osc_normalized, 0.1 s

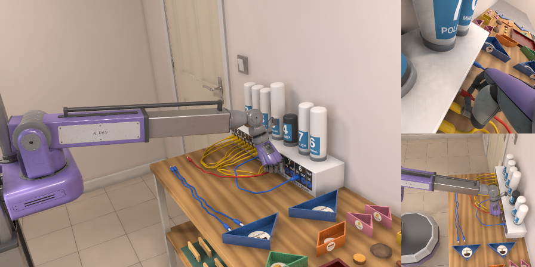R 837 -190 32, 21 26 -94, -3 -96 -28, 0, tips 17 37 105, 19 58 104, 7 32 69, -8 29 64, -17 31 56. Base. Camera 52 -1288 767, 38 84 -38, 89 -45 -11

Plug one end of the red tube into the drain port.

[0.005, 0.001, 0.000, 0.000, 0.002, -0.020, 1.00, 0.004, 0.007, -0.006, 0.005, -0.006, -0.006, 0.000, 0.000, 0.000, 0.000, 0.000, 0.000, 0.000, 0.000, 0.000, 0.000, 0.000, 0.000]
